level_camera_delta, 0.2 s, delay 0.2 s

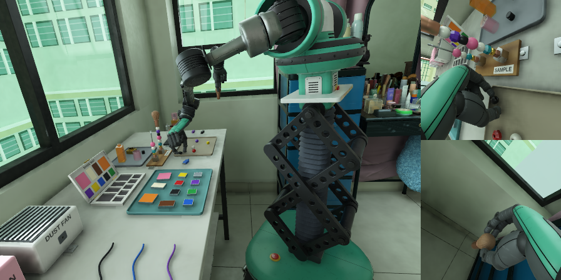R 29 207 1447, 1 100 2, 9 -2 100, 26, tips 15 25 124, 24 66 125, 6 66 125, -10 43 56, -22 42 51. L -161 394 984, 18 94 -29, 83 1 56, 10, tips 15 -29 124, 15 -65 125, 7 -44 74, -10 -40 66, -21 -39 60. Base. Camera 414, -3 34 94, 100 8 0

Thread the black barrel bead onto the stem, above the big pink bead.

R500500500500500500485t501511497i499495499m500495498r500500500l500500500 L500500500500500500490t500492500i500507501m500500500r500500499l500500499 B500500500
